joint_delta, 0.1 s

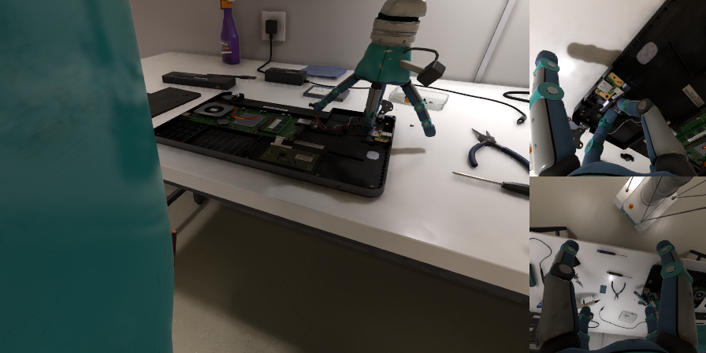R joints 118 27 -74 78 115 -97 -12, 418 22 316, 0 0 -100, 0 100 0, 126, tips 0 -73 123, 72 0 123, 0 72 123, -72 0 123. L joints 55 62 -53 92 -104 89 -110, 490 360 21, -1 3 -100, -85 -53 0, 4, tips 0 8 123, 92 0 112, 0 -9 122, -92 0 112. Torso joints 364. Camera 122 77 211, 41 71 -57, 87 -50 0

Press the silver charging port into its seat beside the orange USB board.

L515510508507515518501496t500489494i495500504m500515492r505500504
